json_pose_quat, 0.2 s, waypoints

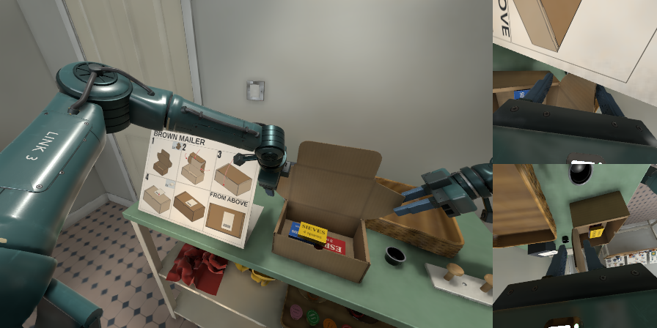R 608 -185 163, 1 70 -72, -100 0 -1, 32. L 594 139 166, 56 4 -83, 83 -1 56, 80. Base. Camera 113 34 509, 79 33 -51, 38 -92 0
{"right": {"position": [0.608, -0.185, 0.163], "rotation": [0.271, -0.655, 0.654, 0.263], "gripper": 0.032}, "left": {"position": [0.594, 0.139, 0.166], "rotation": [0.195, 0.674, 0.677, 0.221], "gripper": 0.080}, "base": [0.000, 0.000, 0.000]}

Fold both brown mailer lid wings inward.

{"right": {"position": [0.607, -0.184, 0.162], "rotation": [0.269, -0.658, 0.652, 0.264], "gripper": 0.000}}
